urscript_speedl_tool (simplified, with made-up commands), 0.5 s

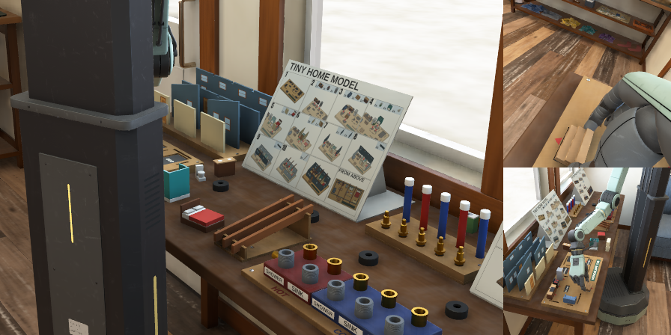R -423 695 2036, -24 95 -19, -57 2 82, 28, tips 19 24 149, 20 88 150, 8 54 76, -14 51 68. Base. Camera 721, 1 36 93, 100 -2 0

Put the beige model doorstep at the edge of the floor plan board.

speedl(in_tool([0.004, 0.004, 0.003, 0.03, -0.04, 0.01]), a=5)
rq_move(226)
set_thumb([0.000, 0.000, 0.000])
set_index([0.000, 0.000, 0.000])
set_middle([0.000, 0.000, 0.000])
set_ring([0.000, 0.000, 0.000])
set_base([0.000, 0.000, 0.000])
